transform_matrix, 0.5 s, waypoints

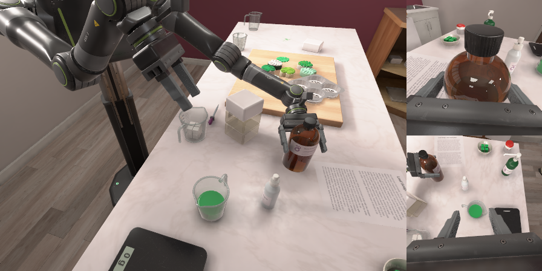R 696 106 367, 43 36 -83, 76 -63 12, 56. L 760 461 98, 83 -44 -34, -47 -88 0, 107. Camera 1059 -41 613, -67 32 -67, 46 89 -3
right matrix: 0.482 0.764 0.429 0.696 0.687 -0.633 0.356 0.106 0.544 0.123 -0.830 0.367; gripper: 0.056
left matrix: 0.299 -0.473 0.829 0.760 -0.165 -0.881 -0.444 0.461 0.940 -0.004 -0.342 0.098; gripper: 0.107

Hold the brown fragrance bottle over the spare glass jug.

left matrix: 0.298 -0.476 0.828 0.761 -0.166 -0.880 -0.446 0.460 0.940 -0.005 -0.341 0.096; gripper: 0.075
